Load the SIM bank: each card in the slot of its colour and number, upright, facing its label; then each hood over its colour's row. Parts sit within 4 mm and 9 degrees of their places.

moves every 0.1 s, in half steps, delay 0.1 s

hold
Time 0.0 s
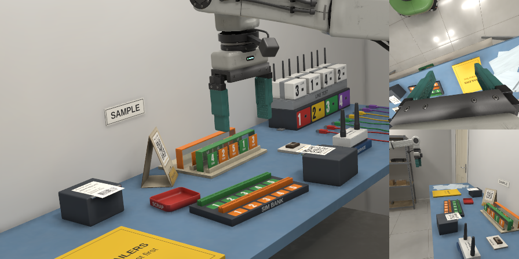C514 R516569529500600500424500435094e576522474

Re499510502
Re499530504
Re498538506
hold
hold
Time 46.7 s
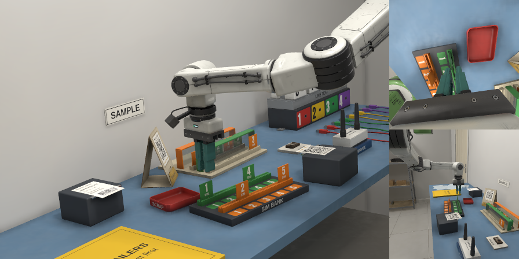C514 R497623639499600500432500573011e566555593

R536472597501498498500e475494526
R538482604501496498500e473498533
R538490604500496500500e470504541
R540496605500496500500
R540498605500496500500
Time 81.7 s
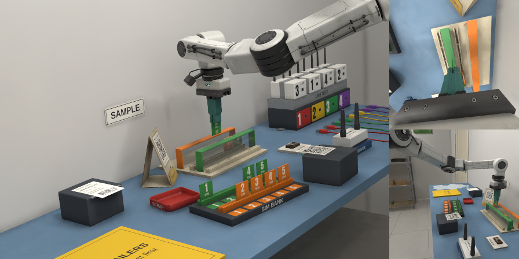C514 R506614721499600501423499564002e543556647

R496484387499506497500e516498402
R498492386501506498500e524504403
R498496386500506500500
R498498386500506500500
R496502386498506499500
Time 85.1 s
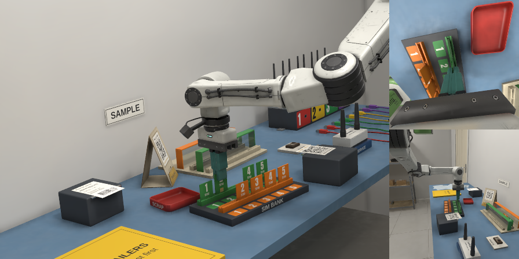C514 R505633642500600500432500573002e572565594

R500512500
R500512500
R502514501
R502512501
hold
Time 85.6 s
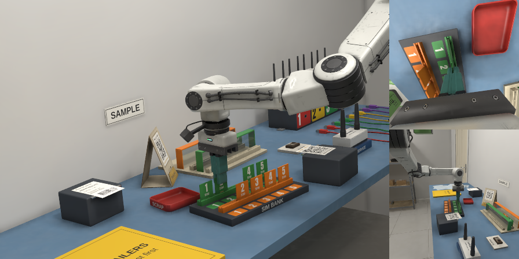C514 R505635642500600500432500574002e572566594

hold
R500500500
hold
hold
hold
R500500500500500500515
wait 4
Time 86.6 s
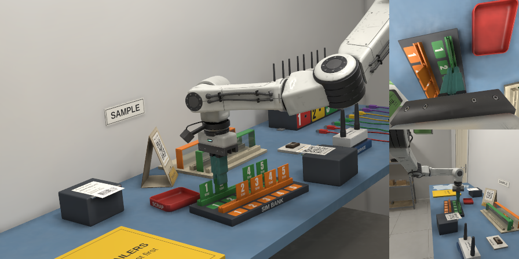C514 R505635642500600500432500574007e572566594

hold
R500496500
R500488500
R501472503
R501452509
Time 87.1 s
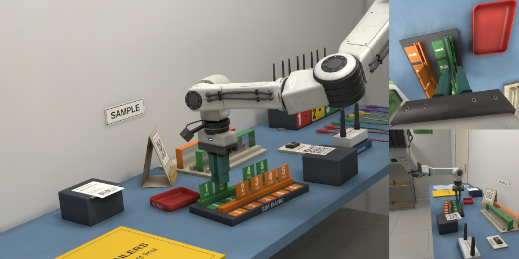C514 R505634642500600500432500573017e572566594

R503440524500500500494
R505440550
R510448576500498500500
R511460600
R511474612500496500500
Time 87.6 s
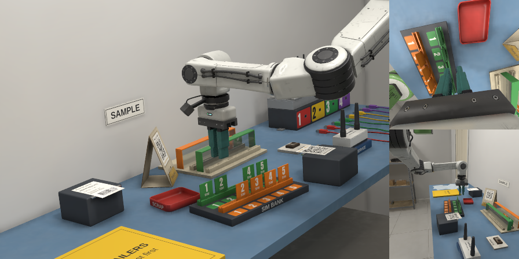C514 R506620654500600500432500573015e567561596

R513486617500494500500e452498567
R513492617500494500500e454498572
R513496617500494500500e457500577
R513500617500494500500
R513500617502494501500
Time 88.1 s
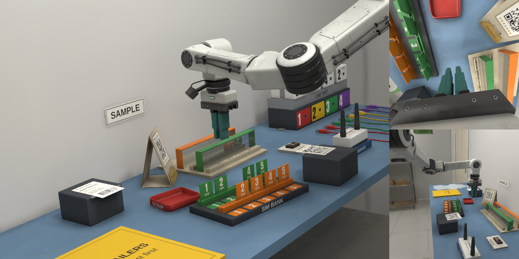C514 R509617685500600499428500569011e555561613

R511498617502494501500
R511500617500494500500
R513502619500494500500
R513506617
R512510615502496501500
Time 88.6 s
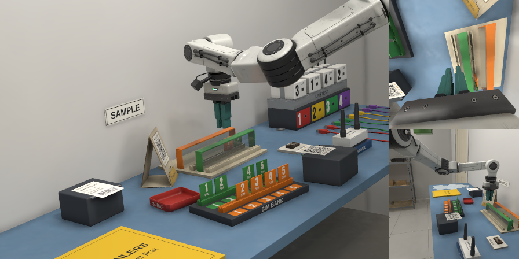C514 R512617716500600499424501566011e546561638

R511516611e495490601
R510524602502498501500e502490595
R508534580
R506538554499498502500
R502534526
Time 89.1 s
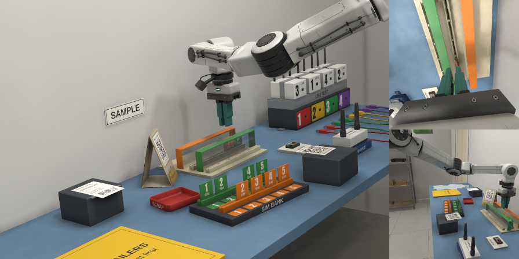C514 R514624741501600500423501564011e546559664

R501524509
R499512502502500501500
R500502500
hold
hold
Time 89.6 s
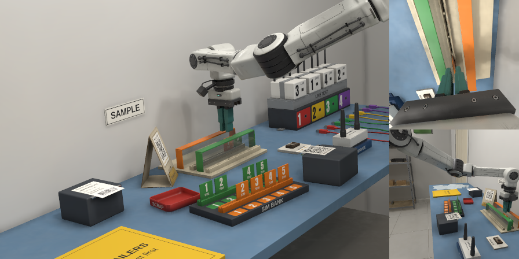C514 R514628743500600500423500564011e547561668

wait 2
R500502500
R500508500
R500516500
R500522500
R500530500
R500536500
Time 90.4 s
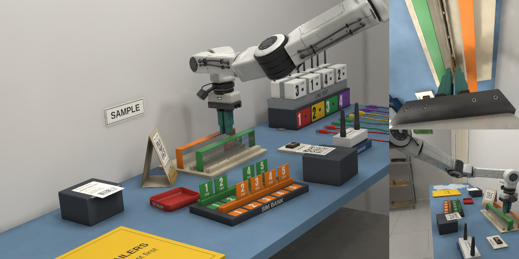C514 R514631743500600500423500564011e548562668

R502532501
R500520500
R501508498
hold
hold
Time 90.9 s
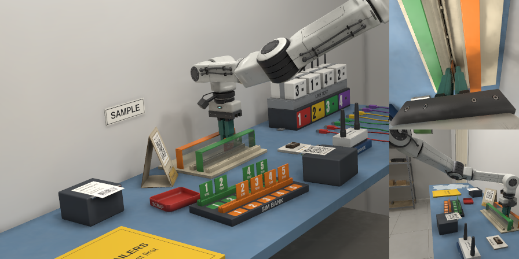C514 R514638743500600500423500564011e549564670

R500500500500500500489
hold
hold
hold
R500496500
R500486500
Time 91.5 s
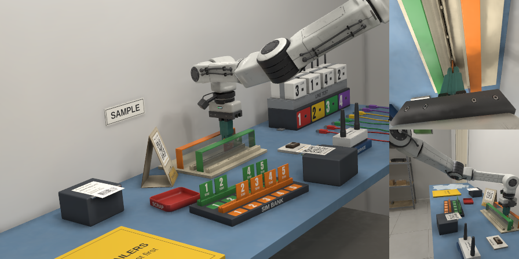C514 R514638743500600500423500564002e550564670

R500474500
R500452500
R499434496
R498420480e479470468
R498420460e478472451
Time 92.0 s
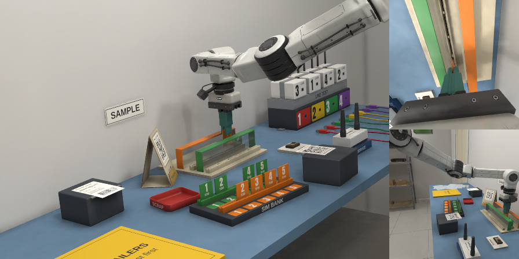C514 R514629743500600500423500564002e547562668

R498428434e480480429
R495444415501502498500e487490414
R494460398501504498500
R493472389498504499500
R494486387498504499500
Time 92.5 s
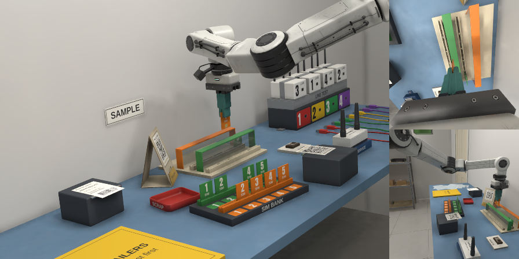C514 R513612725500600501424499565002e544557648

R494494387
R494498385501504498500
R492498384500506500500
R492500384498506499500e533496408
R492500384498504499500
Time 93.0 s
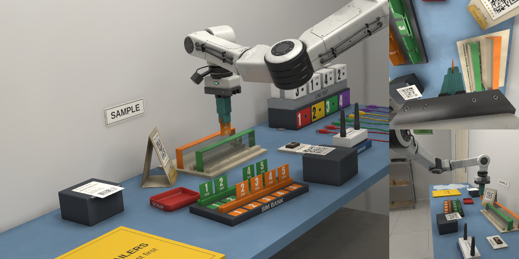C514 R512610695500600501426499568002e550560622

R492498384498504499500
R494498387500506500500
R494500387
R494500385500504500500
R492500384498504499500
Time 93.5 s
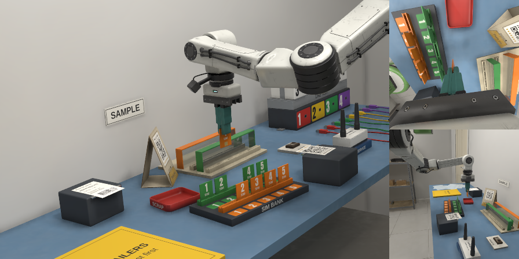C514 R510610665500600500429499571002e562559601

R492502386498504499500
R494508387500504500500e547488445
R493514389
R493522395500502500500
R493530408
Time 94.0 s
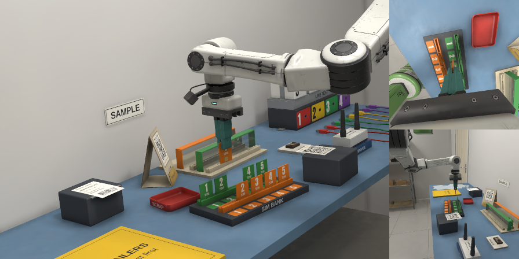C514 R509612635500600500432500573002e575557585

R497542430
R498552453
R498556479
R500552494
R500540500
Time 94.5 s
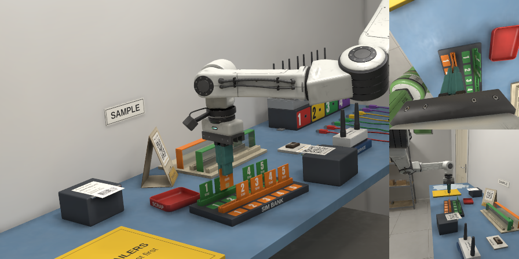C514 R508623619500600500432500573002e582561582

R502528501
R500512500
hold
hold
hold
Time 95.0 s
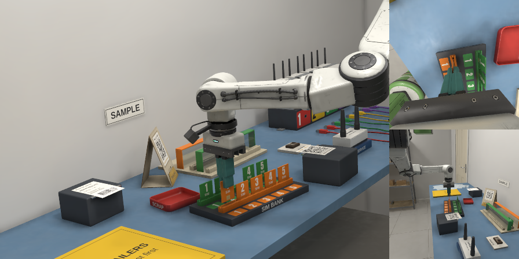C514 R508630619500600500432500573002e583564584

R500502500
R499506502
R501510503
R502512501
R500512500
R500510500
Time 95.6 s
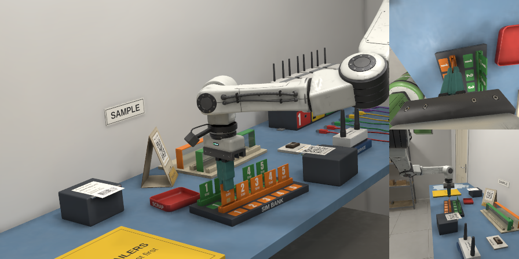C514 R508632619500600500432500573002e583565584

R500510500
R500512500
R500514500
R501514503
R501512503
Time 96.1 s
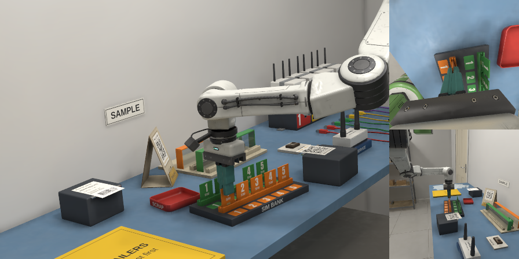C514 R508635619500600500432500573002e583566585

R499508502
hold
hold
R500500500
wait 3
R500500500500500500515
hold
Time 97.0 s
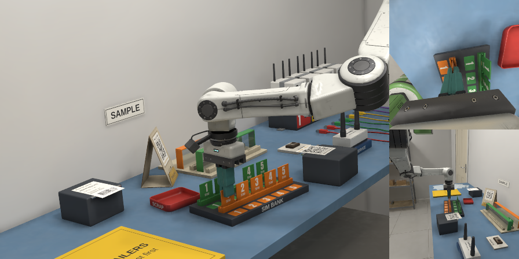C514 R508635619500600500432500573002e583566585

hold
hold
hold
hold
R500498500
R502490501
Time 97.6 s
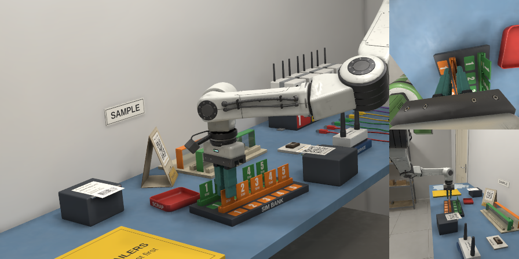C514 R508636619500600500432500573017e583566585

R501480503
R500462506
R500444513500500500494
R506438535
R508444561
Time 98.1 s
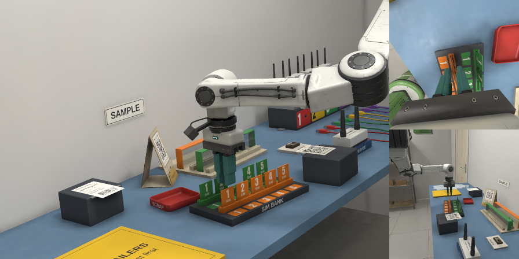C514 R508626621500600500432500573017e582564584

R510456587
R511468604500498500500
R515482614
R515488614501496498500
R515494614e452504552
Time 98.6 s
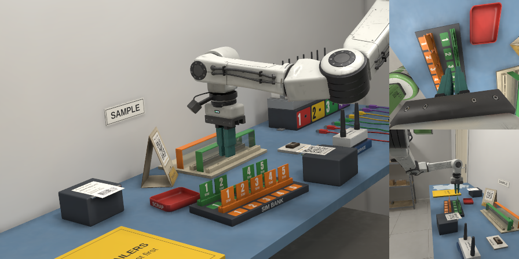C514 R511618646500600500431500573011e574563590

R514498616500496500500
R514500616500496500500
R514500616502496501500
R515500614502496501500
R515500614500494500500
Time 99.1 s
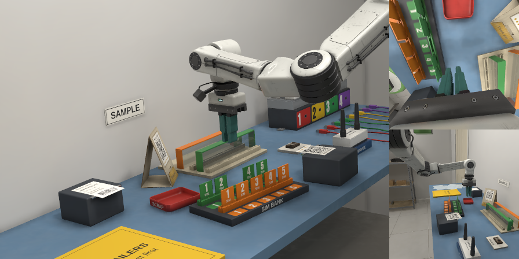C514 R514617676500600500429500570011e561565606

R515498614500494500500
R516500616500496500500
R514500616500496500500
R515500614502496501500
R515500614502496501500e475488593
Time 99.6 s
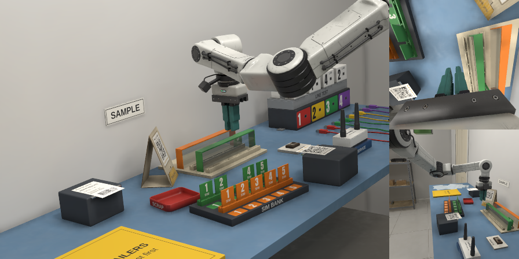C514 R517617706501600499425501567011e551566629

R515500614500496500500
R514502616499496502500
R515508614
R514516609502498501500
R512522602
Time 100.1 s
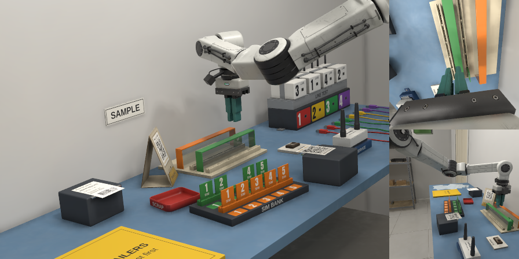C514 R521618736500600499423501564011e546562655

R509532585
R508538561
R504534533
R500526513
R499516504
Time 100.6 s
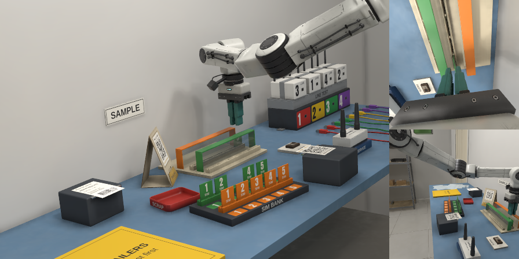C514 R523627753500600500423501564011e549562675

hold
hold
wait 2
R499502497
R498508499
R500516500
